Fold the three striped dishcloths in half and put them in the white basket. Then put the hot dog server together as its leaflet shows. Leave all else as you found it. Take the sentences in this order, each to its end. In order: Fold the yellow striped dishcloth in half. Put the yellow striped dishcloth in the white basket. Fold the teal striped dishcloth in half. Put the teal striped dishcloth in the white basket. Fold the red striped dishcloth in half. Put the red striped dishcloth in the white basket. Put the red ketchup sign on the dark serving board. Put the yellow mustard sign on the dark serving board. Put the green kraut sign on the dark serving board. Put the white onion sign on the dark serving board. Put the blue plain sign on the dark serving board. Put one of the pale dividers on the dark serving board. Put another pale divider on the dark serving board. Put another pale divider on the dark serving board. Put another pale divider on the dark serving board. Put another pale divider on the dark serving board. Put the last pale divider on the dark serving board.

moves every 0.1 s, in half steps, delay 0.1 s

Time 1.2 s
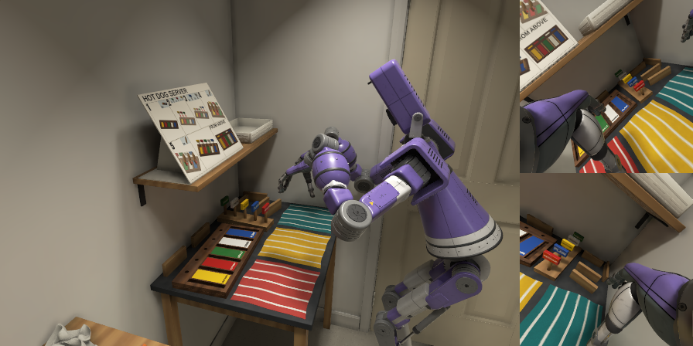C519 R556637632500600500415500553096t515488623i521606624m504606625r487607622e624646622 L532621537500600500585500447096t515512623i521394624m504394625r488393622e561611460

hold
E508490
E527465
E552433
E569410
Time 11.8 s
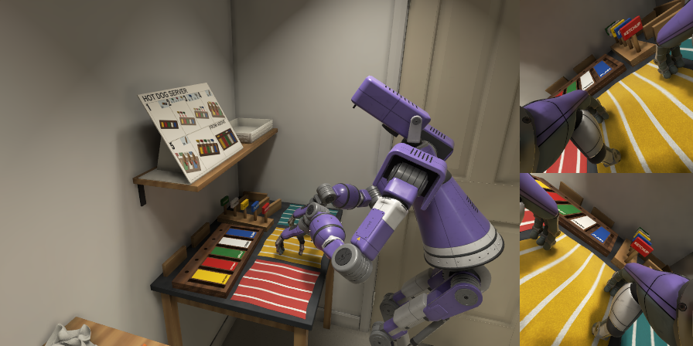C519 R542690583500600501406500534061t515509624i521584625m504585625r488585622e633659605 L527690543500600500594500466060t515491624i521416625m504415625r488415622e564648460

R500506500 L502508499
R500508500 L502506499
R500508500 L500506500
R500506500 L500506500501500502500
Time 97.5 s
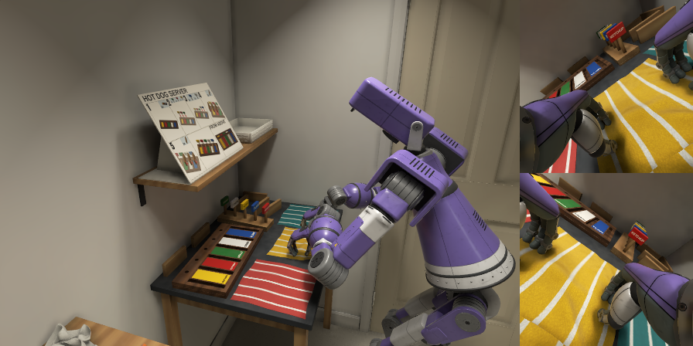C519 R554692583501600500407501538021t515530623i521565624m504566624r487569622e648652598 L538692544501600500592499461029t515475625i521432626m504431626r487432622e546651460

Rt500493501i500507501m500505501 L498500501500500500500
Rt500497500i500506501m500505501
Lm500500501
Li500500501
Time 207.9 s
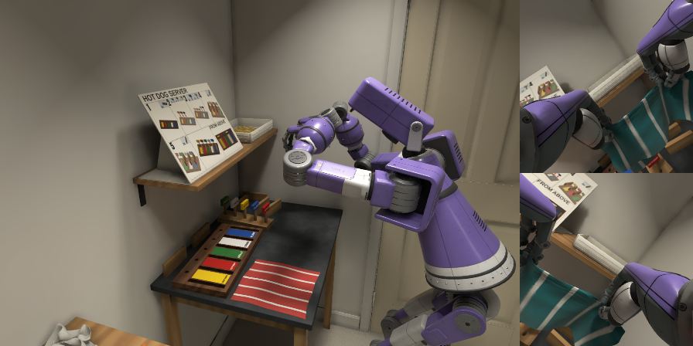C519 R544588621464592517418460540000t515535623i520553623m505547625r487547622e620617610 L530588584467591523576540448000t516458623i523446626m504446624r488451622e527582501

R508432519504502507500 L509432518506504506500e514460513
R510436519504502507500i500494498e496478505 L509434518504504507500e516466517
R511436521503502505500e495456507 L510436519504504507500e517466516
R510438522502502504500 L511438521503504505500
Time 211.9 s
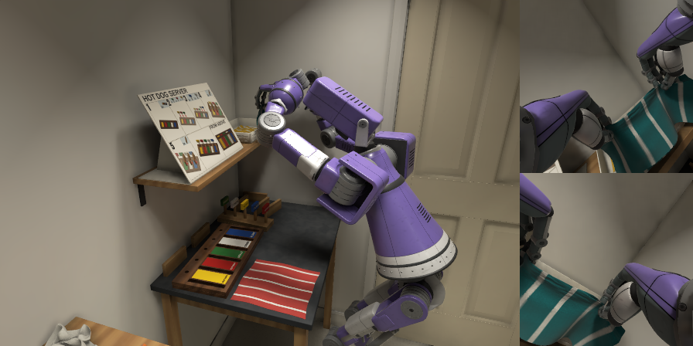C519 R515552653455587522423450540000t516536623i520553624m505548625r487547622e583591629 L501552615461586531568550446000t516458623i523446626m504446624r488451622e506559527

hold
L502500499
hold
hold
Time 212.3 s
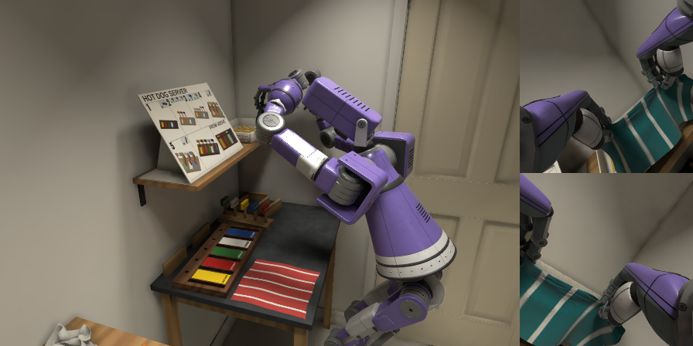C519 R515552653455587522423450540000t516536623i520553624m505548625r487547622e583591629 L501553615461586531568550446000t516458623i523446626m504446624r488451622e506559527

hold
hold
hold
hold
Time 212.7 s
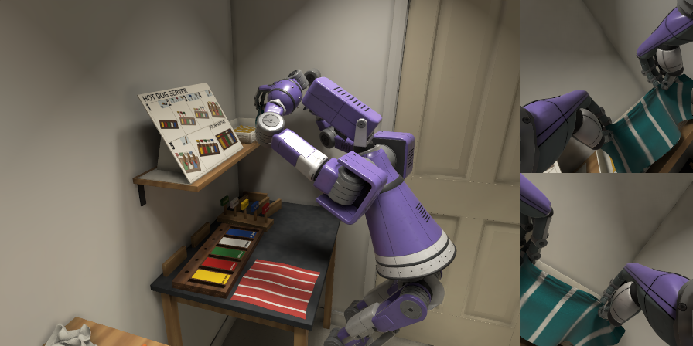C519 R514552653455587522423450540000t516536623i520553624m505548625r487547622e583591629 L501553615461586531568550446000t516458623i523446626m504446624r488451622e506559527

hold
hold
hold
hold
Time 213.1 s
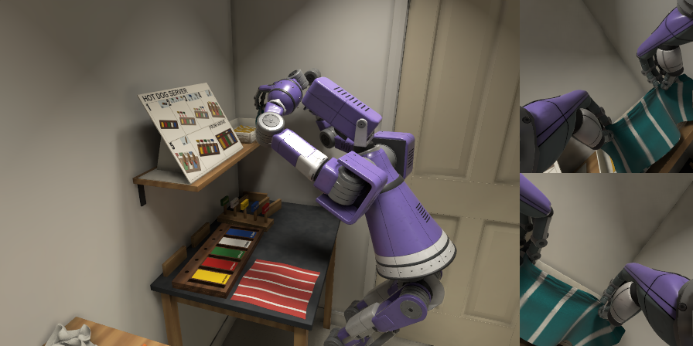C519 R514552653455587522423450540000t516536623i520553624m505548625r487547622e583591629 L501553615461586531568550446000t516458623i523446626m504446624r488451622e506559527

hold
hold
hold
hold
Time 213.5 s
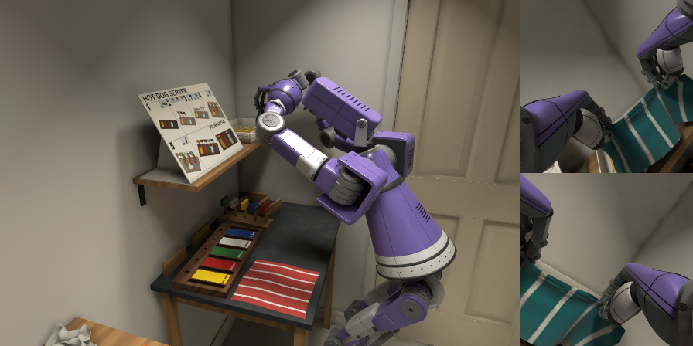C519 R514552653455587522423450540000t516536623i520553624m505548625r487547622e583591629 L501553615461586531568550446000t516458623i523446626m504446624r488451622e506559527

hold
hold
hold
hold
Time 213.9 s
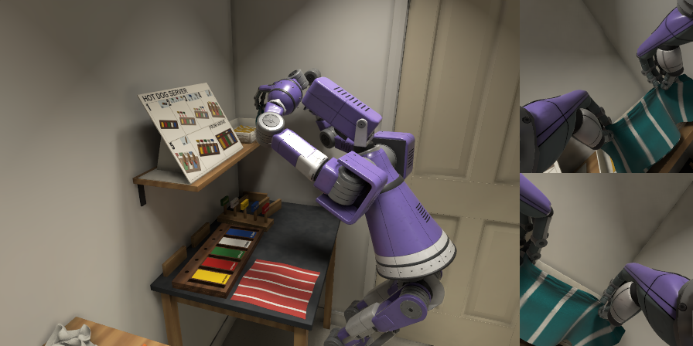C519 R514552653455587522423450540000t516536623i520553624m505548625r487547622e583591629 L501553615461586531568550446000t516458623i523446626m504446624r488451622e506559527

hold
hold
R494502501 L494502501
R486504503 L486504503
R477506503 L478506505
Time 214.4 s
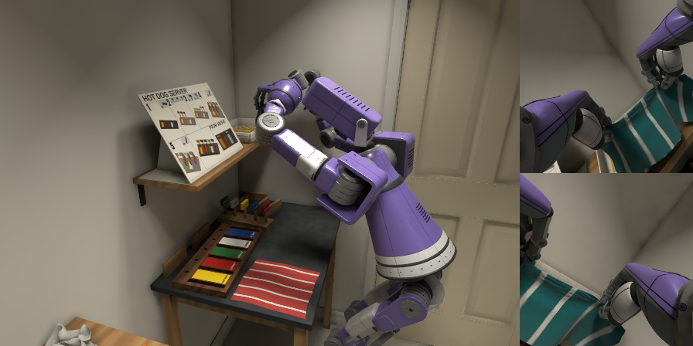C519 R513553653455587522423450540000t516536623i520553624m505548625r487547622e583591629 L499553616461586531568550446000t516458623i523446626m504446624r488451622e505560527

R472508503 L472508506
R471510504 L470510507500498500500
R469512505 L468510508
R467512506502502499500 L469510510
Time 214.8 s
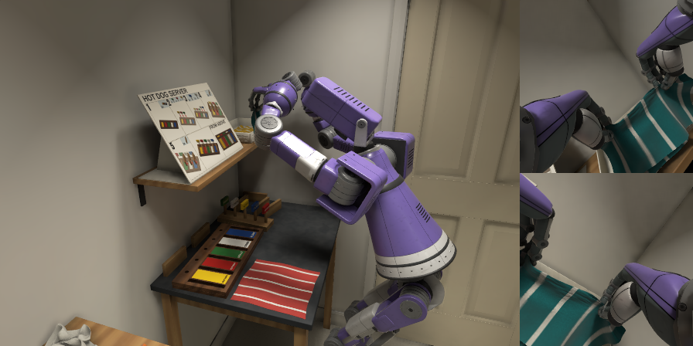C519 R507555654455587522423450540000t516536623i520553624m505548625r487547622e580591627 L493555617461587531568550447000t516458623i523446626m504446624r488451622e504562527

R467514506501502497500 L470512507499498498500
R468514508 L468514508
R471516509 L471516509
R471516509 L472516511499500498500
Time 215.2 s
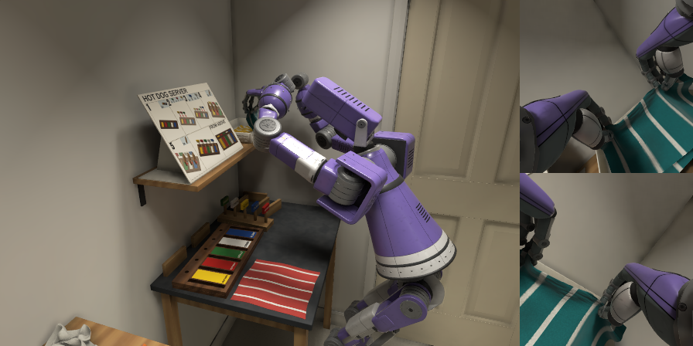C519 R500558656457587523423451540000t516536623i520553624m505548625r487547622e577591625 L486558619461587530569549447000t516458623i523446626m504446624r488451622e503564527

R471516509499500498500 L472516511
R472518511 L472516511499498498500
R473518510499500498500 L472518511497498499500
R473520510 L474520511
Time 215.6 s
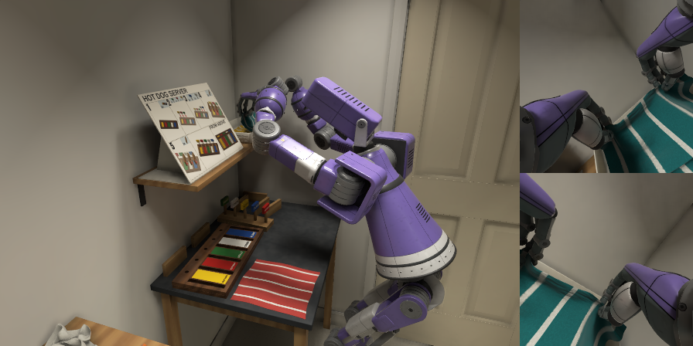C519 R494562658458588522422453541000t516536623i520553624m505548625r487547622e575590624 L480562621462588528570547447000t516458623i523446626m504446624r488451622e503566529

R473520510499500498500 L473522510499500498500
R473522510498500496500 L473522510498498496500
R473522510498500496500 L473522510498498496500e502502504
R474522511499500498500 L476522511
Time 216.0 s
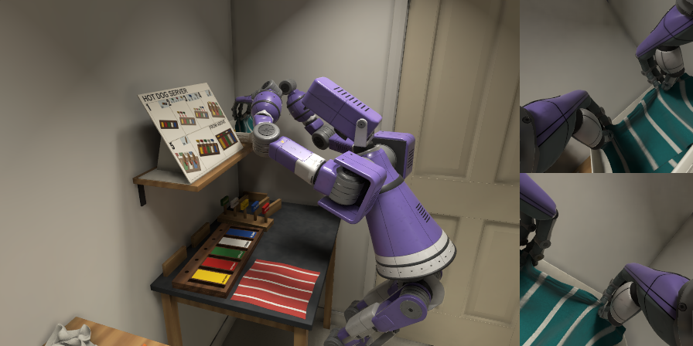C519 R488567660460589521421455541000t516536623i520553624m505548625r487547622e573590622 L474567624464589526572545447000t516458623i523446626m504446624r488451622e503568530

R476522511499500498500 L473522510499500498500
R476522511498500496500 L476524511498500496500
R475524509498500496500 L475524509498498496500
R477524508498500496500 L478522510498498496500
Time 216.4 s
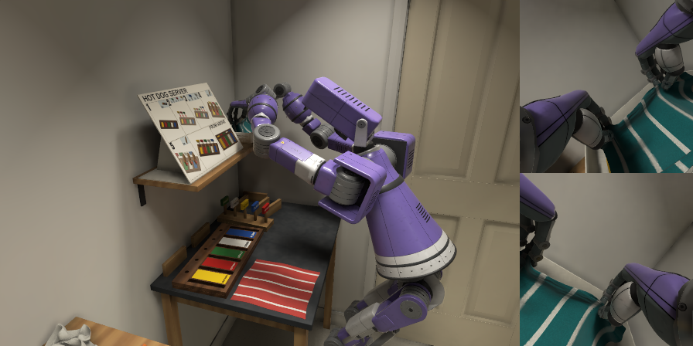C519 R483572662462591519420458542000t516536623i520553624m505548625r487547622e570588620 L469572626466590525573543447000t516458623i523446626m504446624r488451622e503570531

R477524508 L477524508
R475524509499500498500 L475524509499498498500
R476524511 L473524510
R475522509 L476522511500498500500
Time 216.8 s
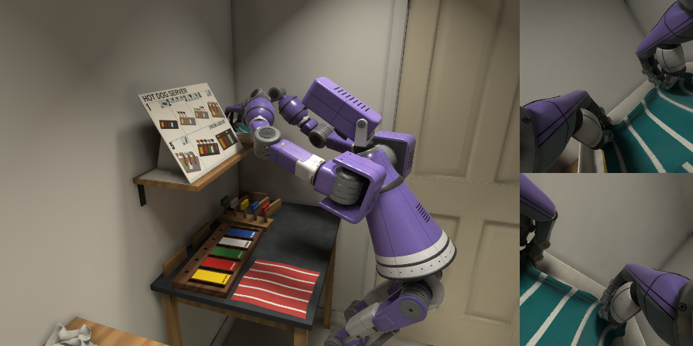C519 R477577664464591518419459542000t516536623i520553624m505548625r487547622e568586617 L464577628467591524575541447000t516458623i523446626m504446624r488451622e504573534

R475522509 L475522509500498500500
R475518509 L477520508500498500500
R479514507 L480516506
R487510505 L487510505
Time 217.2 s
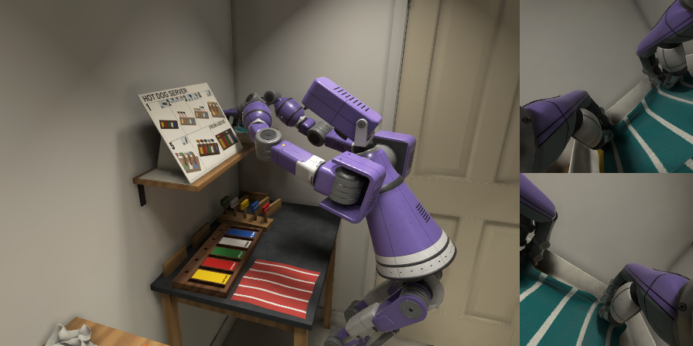C519 R472581666464591518419459542000t516536623i520553624m505548625r487547622e565583614 L459581629467591523575541448000t516458623i523446626m504446624r488451622e505574536

R491506505 L491506505
hold
R498502501 L498500501500498500500
hold
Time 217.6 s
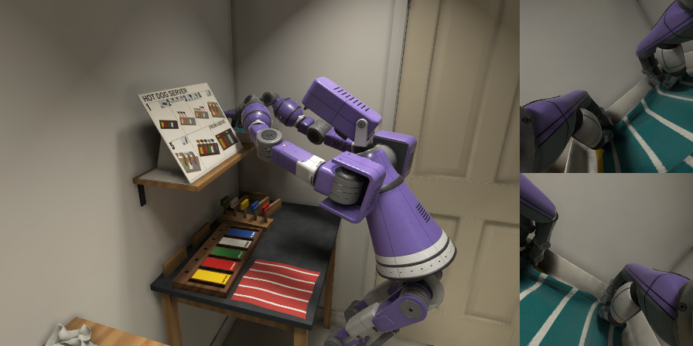C519 R471582667463591518419459542000t516536623i520553624m505548625r487547622e565581613 L458582630467591523576541448000t516458623i523446626m504446624r488451622e506575537

hold
hold
Rt501512496i500498499m500499498r500504500 Lt501492497i497509496m500500499r500496500
R500502500501500497500t500502500i500505501m499508500r500508500 L500502500t500503500i498499498m500495500r500492500
Rt499495501i500509502m499514500r499518502 Lt499511502i498492499m500492501r500487501
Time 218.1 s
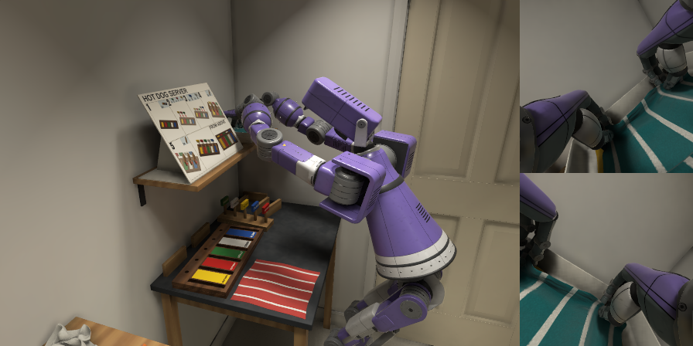C519 R471582667464592519419460542001t516537623i521555624m504551625r487551622e565581613 L458582630466591523576541449000t515458622i522445626m504444624r488448622e506575537

Rt499493501i500509501m500514500r500513500 Lt500513502i499491499m500493501r500492500
R500500500m500508500 Lm500496501r500493500
Lt500503501
Li500500501
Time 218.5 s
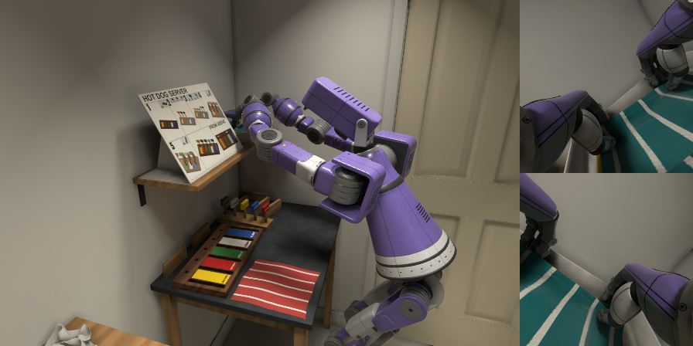C519 R471583667465592519418460542018t515531624i521563625m504563625r487564622e564581613 L458582630466591523576541449018t515470624i521436625m504437625r488437622e506575537

Lt500499500
Li500501500
hold
R500494500 L500494500
R502486499 L500488500
